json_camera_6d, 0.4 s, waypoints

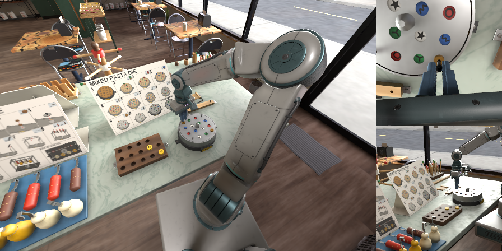R -26 -39 703, -1 64 77, -78 48 -40, 8. Camera 627, 0 -64 -77
{"arm": {"position": [-0.026, -0.039, 0.703], "rotation": [0.623, 0.606, -0.494, -0.782, 0.478, -0.399], "gripper": 0.008}}

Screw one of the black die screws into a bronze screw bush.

{"arm": {"position": [-0.026, -0.035, 0.708], "rotation": [0.623, 0.607, -0.494, -0.782, 0.479, -0.398], "gripper": 0.000}}
